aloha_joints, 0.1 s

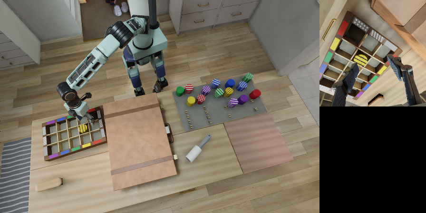R joints 32 51 -42 70 40 61 -29, 417 -539 180, 13 -14 -98, 74 68 0, 78. Torso joints 422. Base. Camera 872 -271 1116, -34 16 -93, 44 90 -1
[0.560, 0.898, -0.741, 1.217, 0.690, 1.068, -0.504, 0.56, 0.422, 0.000, 0.000, 0.000]

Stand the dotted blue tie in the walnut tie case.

[0.446, 0.796, -0.787, 1.329, 0.665, 1.071, -0.518, 0.56, 0.423, 0.000, 0.000, 0.000]
